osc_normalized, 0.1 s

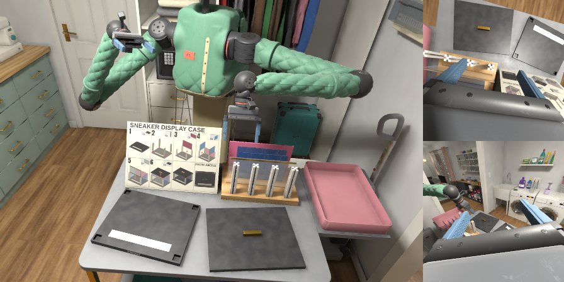R 575 -62 1403, 55 84 -7, 83 -52 20, 110. L 608 387 1146, 40 13 -91, 31 -95 0, 110. Base. Camera 1466 571 1767, -76 -27 -59, -37 93 5

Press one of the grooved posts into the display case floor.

[0.000, 0.000, 0.000, 0.000, 0.000, 0.000, -1.00, 0.000, -0.004, -0.087, 0.000, 0.000, 0.000, -0.27, 0.000, 0.000, 0.000]
